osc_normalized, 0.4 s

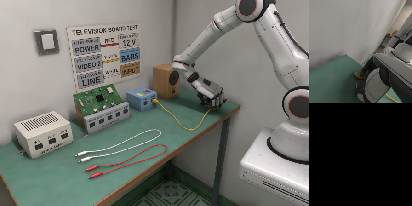R 463 -216 12, -3 -27 -96, -98 -18 8, 3, tips 24 49 155, 25 85 157, 9 62 106, -14 57 94, -30 56 84. Base. Camera 45 789 508, 57 -71 -41, -78 -63 0

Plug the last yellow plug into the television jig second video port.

[-0.080, -0.017, -0.046, -0.040, 0.208, 0.002, 0.95, 0.000, 0.000, 0.000, 0.002, -0.008, -0.007, 0.000, 0.000, 0.000, 0.000, 0.000, 0.000, 0.000, 0.000, 0.000, 0.000, 0.000, 0.000]
